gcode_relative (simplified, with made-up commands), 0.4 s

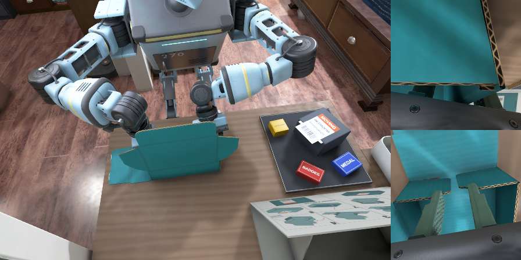R 544 -167 74, -5 0 -100, -100 -7 5, 32. L 557 58 25, 57 14 -81, 0 98 17, 38. Base. Camera 965 -24 708, -60 2 -80, 13 99 -7

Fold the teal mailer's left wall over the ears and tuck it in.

T1 G91 G1 X0.0 Y0.0 Z0.0 A0.0 B0.0 C0.0 S33.6
T2 G91 G1 X-1.3 Y-3.7 Z24.5 A-7.4 B3.5 C0.1 S37.7
